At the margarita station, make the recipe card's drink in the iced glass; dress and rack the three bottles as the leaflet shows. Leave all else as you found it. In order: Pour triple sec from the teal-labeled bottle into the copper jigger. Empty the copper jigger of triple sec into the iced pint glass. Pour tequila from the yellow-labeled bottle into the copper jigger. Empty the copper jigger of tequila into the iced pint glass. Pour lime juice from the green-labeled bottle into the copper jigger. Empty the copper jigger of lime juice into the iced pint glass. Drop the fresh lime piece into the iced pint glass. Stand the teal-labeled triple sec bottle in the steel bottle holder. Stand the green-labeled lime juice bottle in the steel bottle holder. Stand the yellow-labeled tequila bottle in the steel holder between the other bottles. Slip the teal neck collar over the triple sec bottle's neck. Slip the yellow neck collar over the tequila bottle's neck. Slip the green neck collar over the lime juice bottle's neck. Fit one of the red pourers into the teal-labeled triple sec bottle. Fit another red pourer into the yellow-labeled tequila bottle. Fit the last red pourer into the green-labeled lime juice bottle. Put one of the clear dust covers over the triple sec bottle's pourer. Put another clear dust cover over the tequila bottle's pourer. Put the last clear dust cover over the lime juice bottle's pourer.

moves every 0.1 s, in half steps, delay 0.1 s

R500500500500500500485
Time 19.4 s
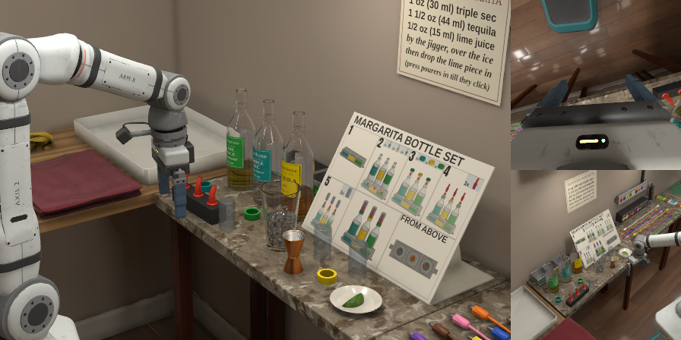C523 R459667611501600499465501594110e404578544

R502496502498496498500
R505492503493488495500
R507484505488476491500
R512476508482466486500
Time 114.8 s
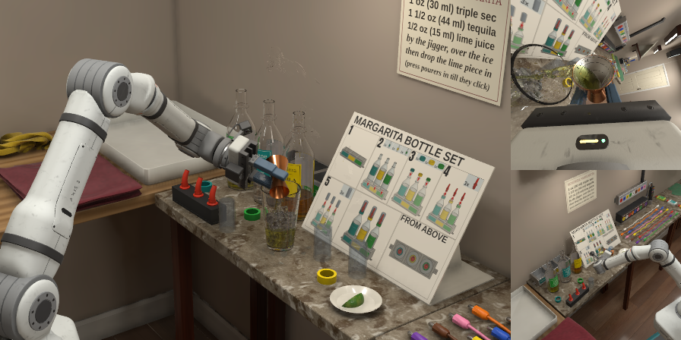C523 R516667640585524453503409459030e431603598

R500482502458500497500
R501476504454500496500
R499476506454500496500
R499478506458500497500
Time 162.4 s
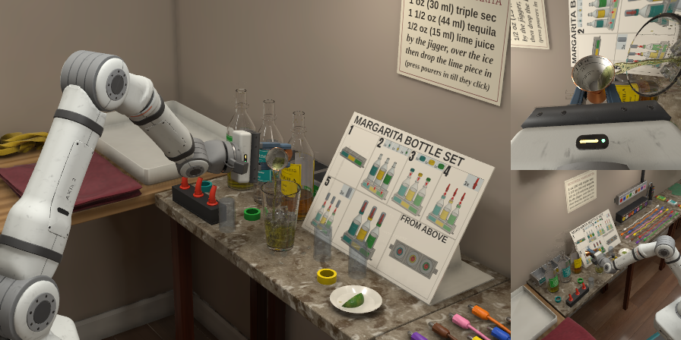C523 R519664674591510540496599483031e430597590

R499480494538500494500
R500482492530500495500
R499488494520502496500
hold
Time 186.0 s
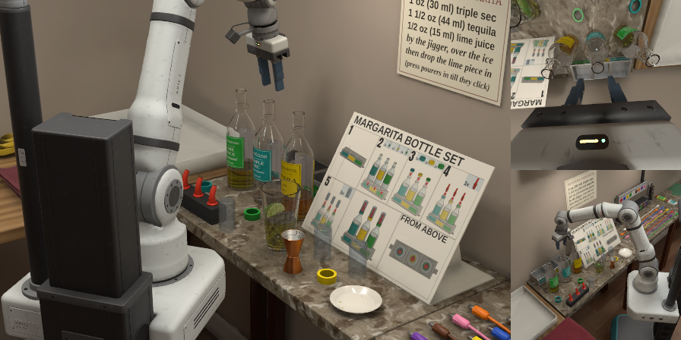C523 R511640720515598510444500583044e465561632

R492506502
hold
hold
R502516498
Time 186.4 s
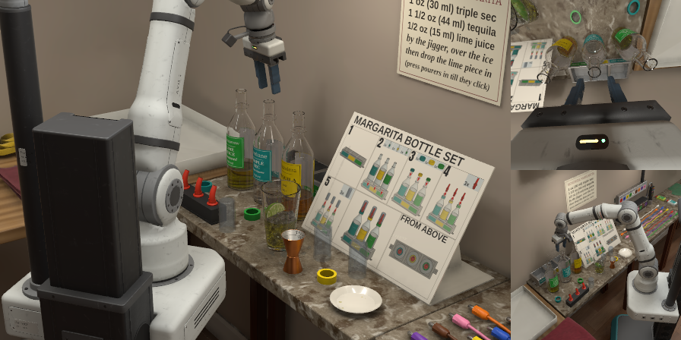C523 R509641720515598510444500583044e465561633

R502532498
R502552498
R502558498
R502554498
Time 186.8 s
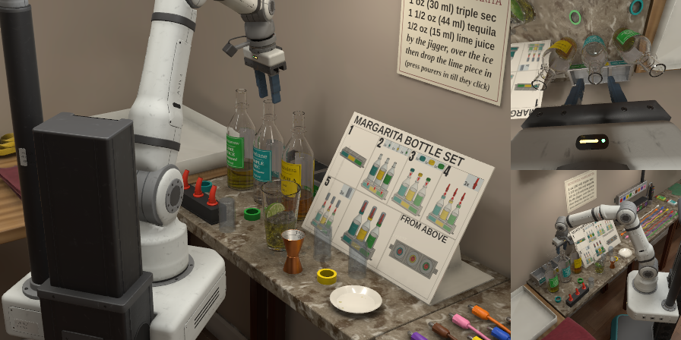C523 R510647720515598510444500583044e466561634

R502540498
R500522500
hold
hold
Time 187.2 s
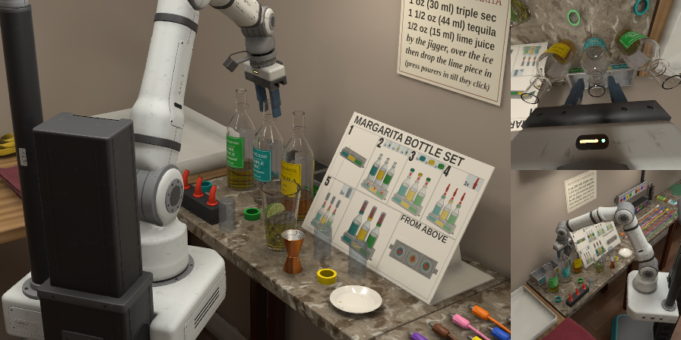C523 R510656720514598510444500583044e467562636

R500498500500500500460
R500498500500500500460
R500500500500500500460
R500500500500500500460
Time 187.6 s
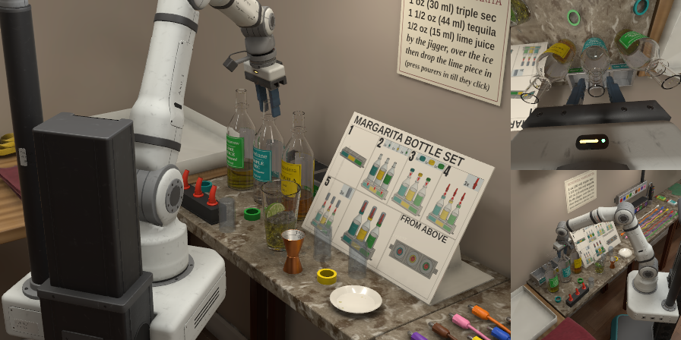C523 R510656720514598510444500583040e467562636

hold
hold
hold
hold
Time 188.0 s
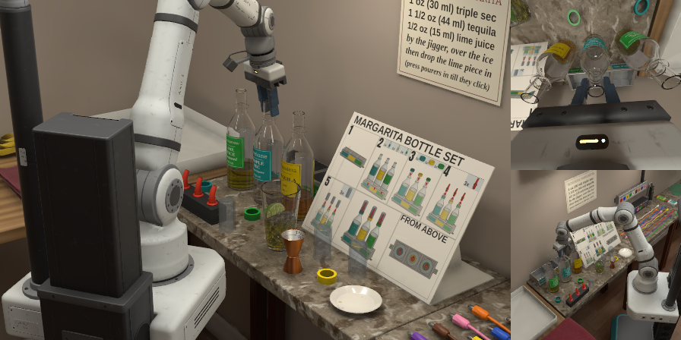C523 R510656720515598510444500583028e467563636

hold
hold
hold
R500496500
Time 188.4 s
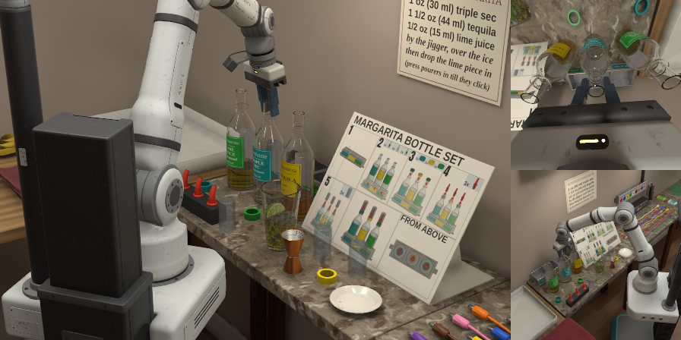C523 R510656720515598510444500583028e467563637

R500480502
R502460508
R511432530500496500500
R519414555502492500500
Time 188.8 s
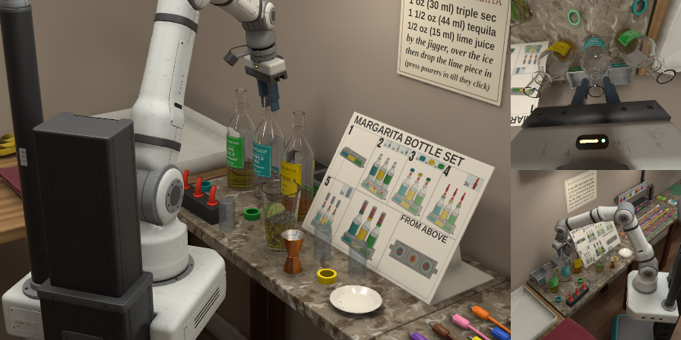C523 R510651721514599509444500583028e467562636

R522420579502488500500
R522438587504486499500
R526466597
R533486607503500497500
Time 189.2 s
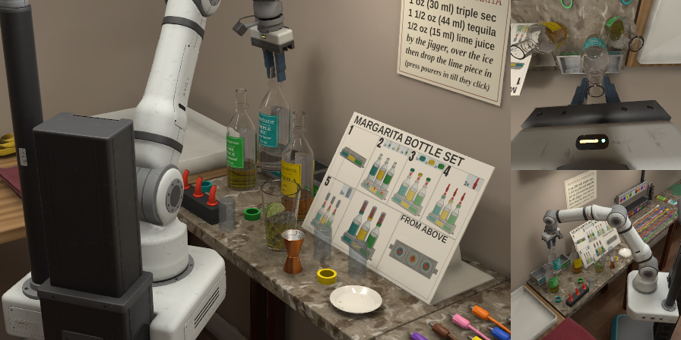C523 R515637737513599510437500578028e470567645

R531500608502508498500
R524502597502512500500
R518500572502510500500
R515500550504508499500
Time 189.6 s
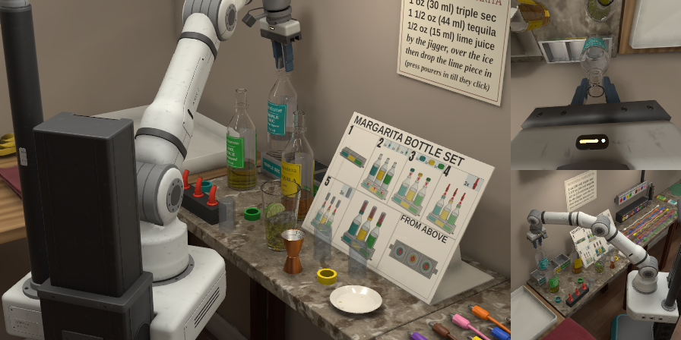C523 R520637757513599509442500581028e477584664

R508496525
hold
hold
hold
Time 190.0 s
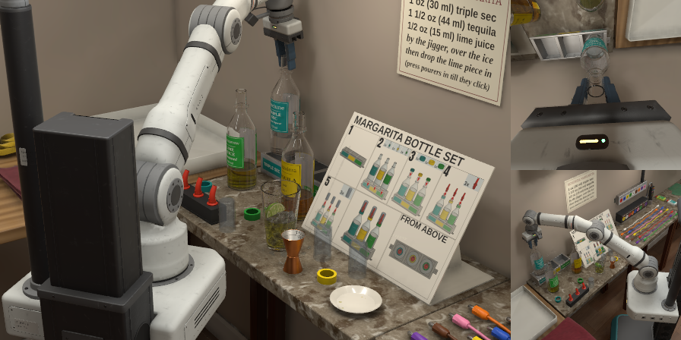C523 R522638762514598510444500583028e479593671

hold
hold
hold
hold
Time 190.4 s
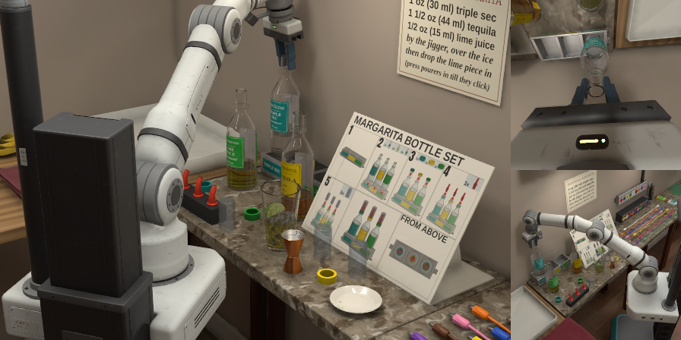C523 R522638762514598510444500583028e479593671

hold
hold
R503506495
R507520496
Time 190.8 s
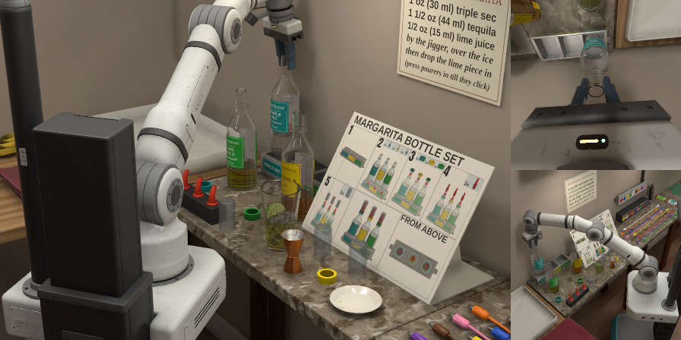C523 R522638762514598510444500583028e479593671

R507536496
R502544498498500500500
R497550497
R497548497
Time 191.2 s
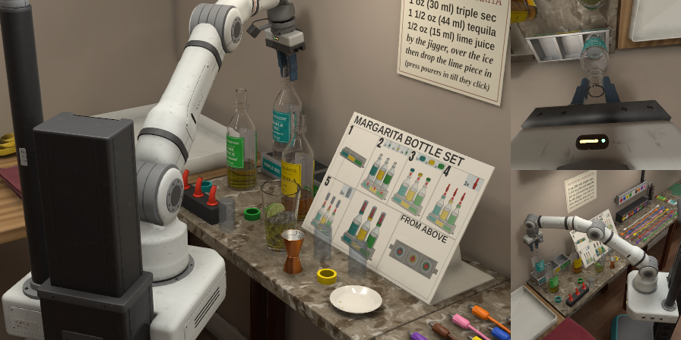C523 R523646762514598510444500583028e479592671

R499540496
R499526496
R500510498
hold
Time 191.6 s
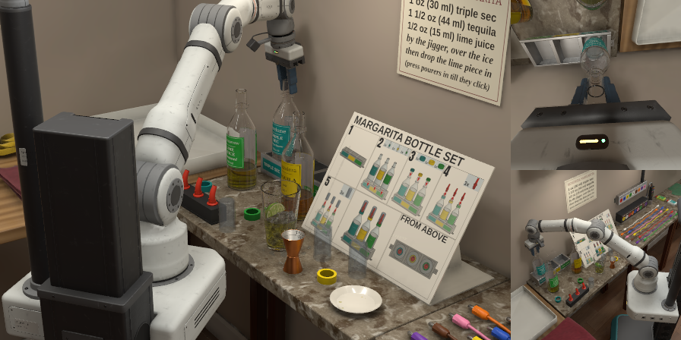C523 R523654762514598510444500583028e479592671

hold
R500496500
hold
hold
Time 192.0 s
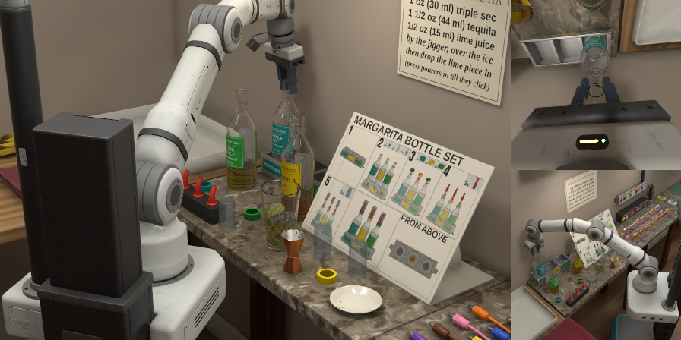C523 R523654762514599510444500583028e480592671

hold
hold
R500500498500500500516
hold
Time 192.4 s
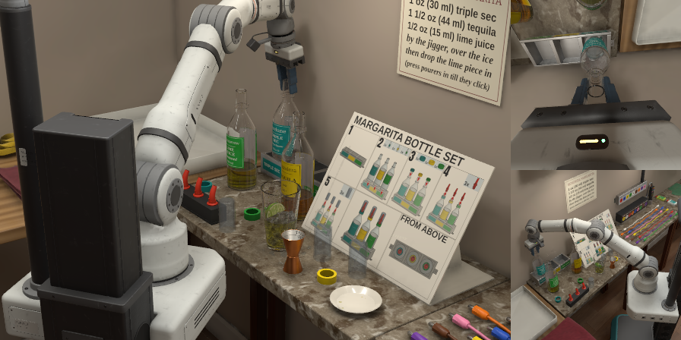C523 R523654762514599509444500583028e480593671

hold
hold
R500500500
hold
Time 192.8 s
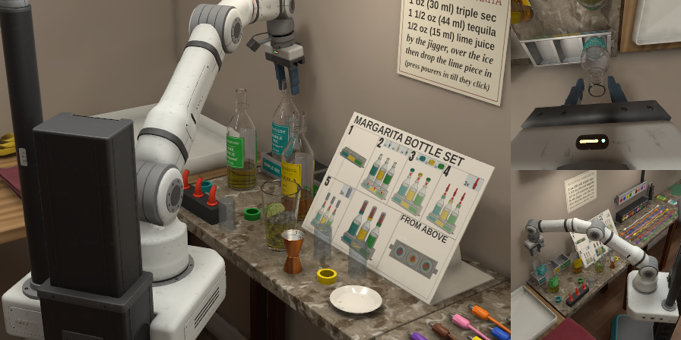C523 R523654762514599510444500583044e480592671

hold
hold
R500486500
R498470498
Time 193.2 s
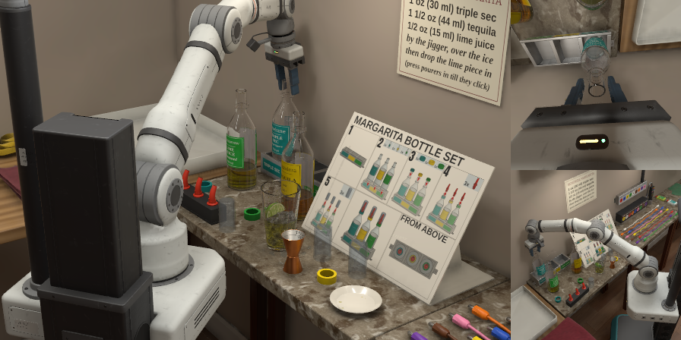C523 R523654762514599509444500583044e480593671

R493450495
R486442491
R460452476
R433472460498502500500
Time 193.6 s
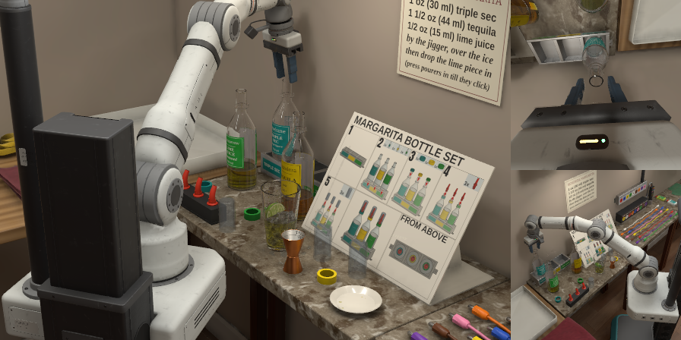C523 R521644761514599510444500583044e479591670

R410486445
R405490442498500500500
R409490443
R421490448500500500500
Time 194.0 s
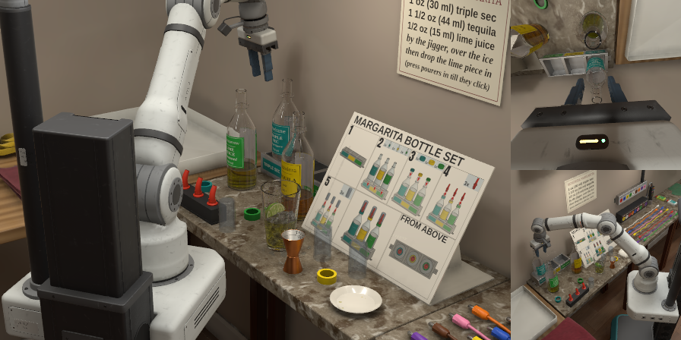C523 R503642750514599509444501583044e469577659

R440494460502500500500
R461496474
R481498488
R493500497
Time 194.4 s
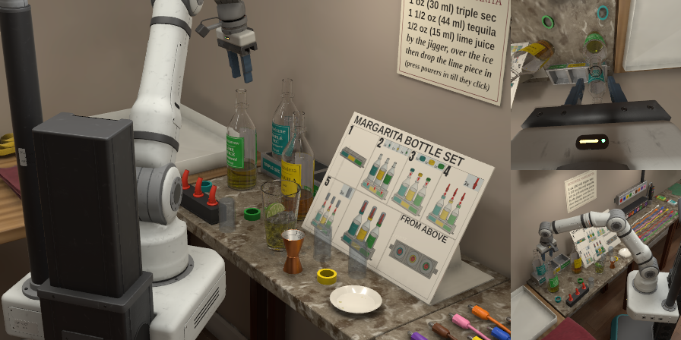C523 R492641743515598510444500583044e462568649

hold
hold
hold
hold
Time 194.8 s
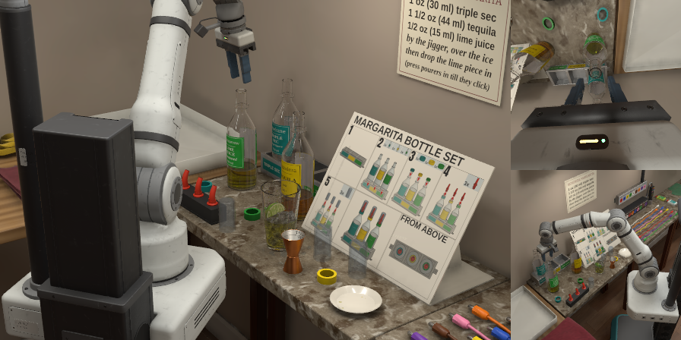C523 R492641743515598510444500583044e462568649

hold
R502500502
hold
hold
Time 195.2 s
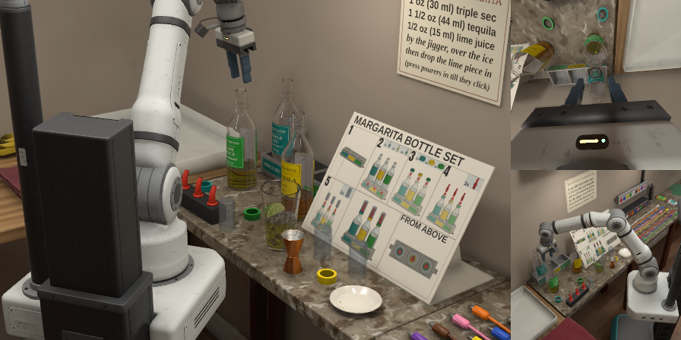C523 R492641743515598510444500583044e462568649

hold
R500516498
R500534498
R502552500
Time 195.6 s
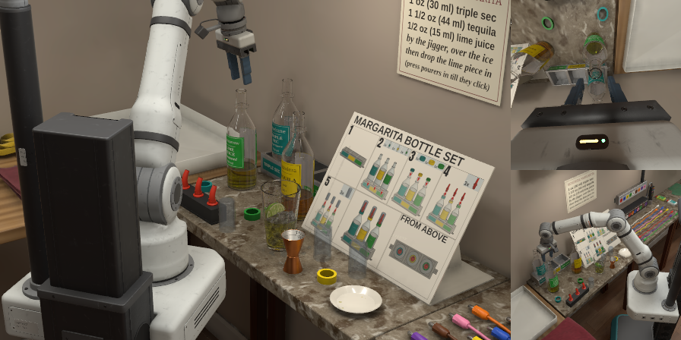C523 R492642743515598510444500583044e462568649

R502558500
R502554500
R500540498
R500522498
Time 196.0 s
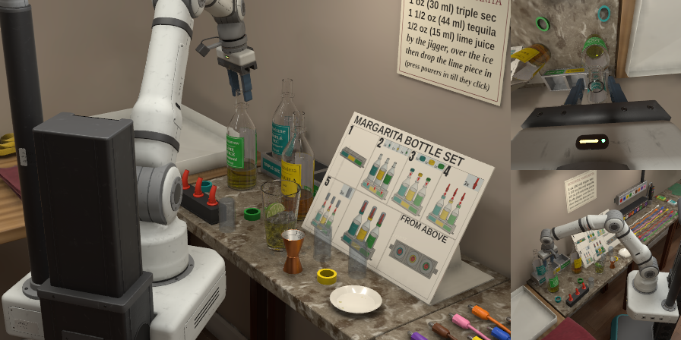C523 R493654743514598509444500583044e463570651

hold
hold
R500498500500500500460
R500498500500500500460
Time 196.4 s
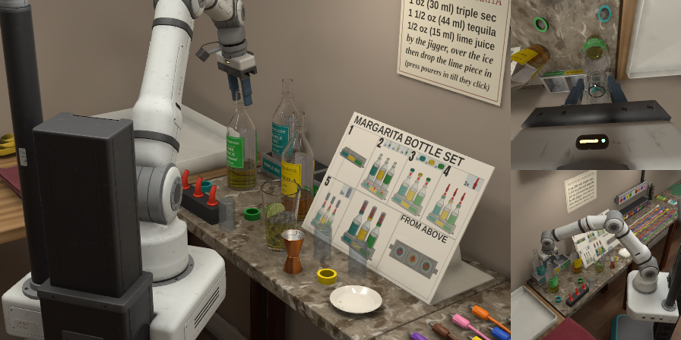C523 R492656743514598510444500583044e463570652

R500500500500500500460
R500500500500500500460
hold
hold
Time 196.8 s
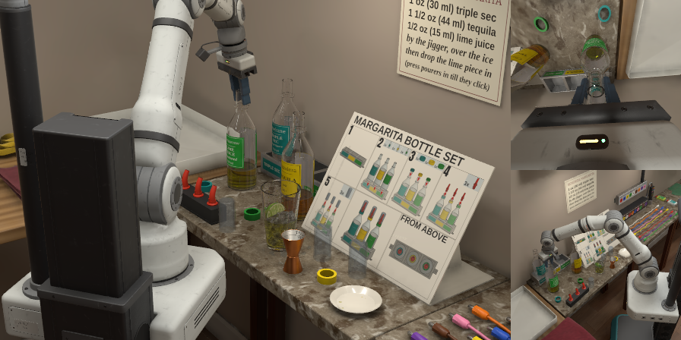C523 R492655743515598510444500583028e463570652

hold
hold
R502482498
R509462496
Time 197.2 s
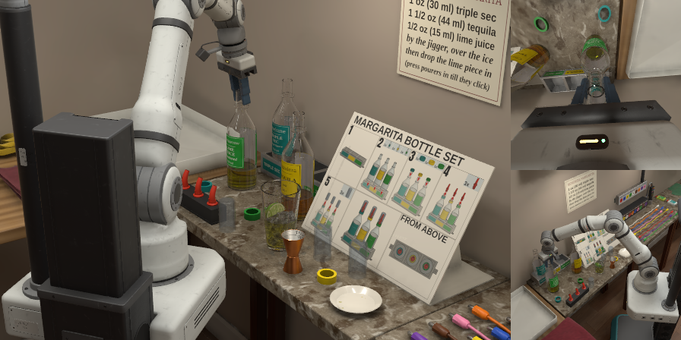C523 R492655743515598509444500583028e463570652

R536440486
R563430471
R589430459
R600436453
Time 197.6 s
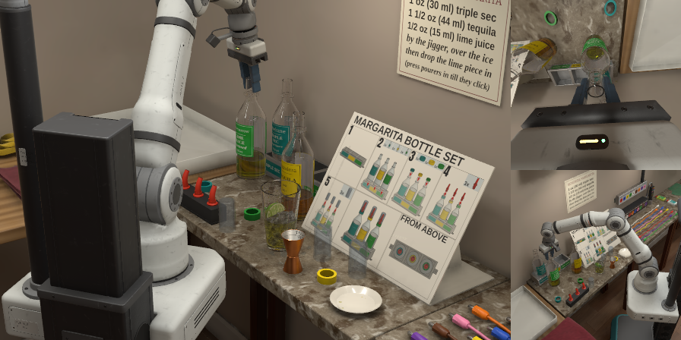C523 R499647740514599509444500583028e465568648

R608452451
R612468452502502500500
R618484459
R621492464
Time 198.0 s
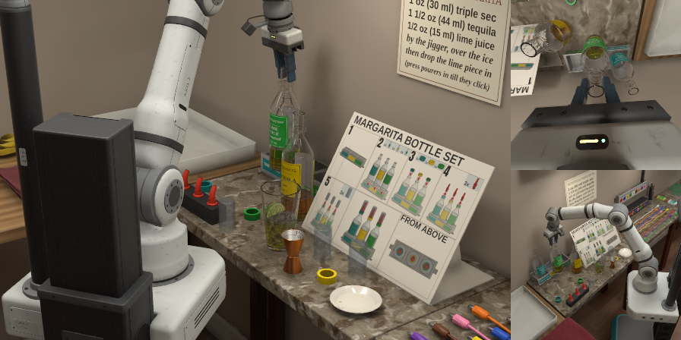C523 R523637729514599510444500583028e472567643

R616500468
R602500473
R575500479502498500500
R550498487
